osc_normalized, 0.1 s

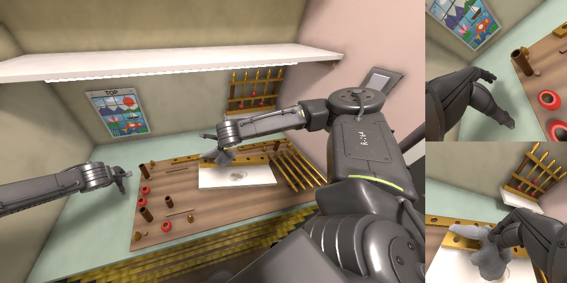R 496 -269 164, 14 11 -98, 71 -70 2, 0, tips 13 36 104, 19 36 103, 5 48 106, -9 36 47, -18 35 43. L 580 139 79, 0 0 -100, -100 0 0, 81, tips 13 11 103, 20 -89 104, 5 -90 105, -8 -34 56, -18 -33 50. Base. Camera 128 -39 593, 66 -34 -67, -46 -89 0

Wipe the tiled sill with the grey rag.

[-0.048, 0.000, -0.109, 0.000, 0.000, 0.000, 0.99, 0.000, 0.000, 0.000, 0.000, 0.000, 0.000, 0.000, 0.000, 0.000, 0.000, 0.000, 0.000, 0.000, 0.000, 0.000, 0.000, 0.000, 0.000, 0.000, 0.000, 0.000, -1.00, 0.000, 0.000, 0.000, 0.000, 0.000, 0.000, 0.000, 0.000, 0.000, 0.000, 0.000, 0.000, 0.000, 0.000, 0.000, 0.000, 0.000, 0.000]
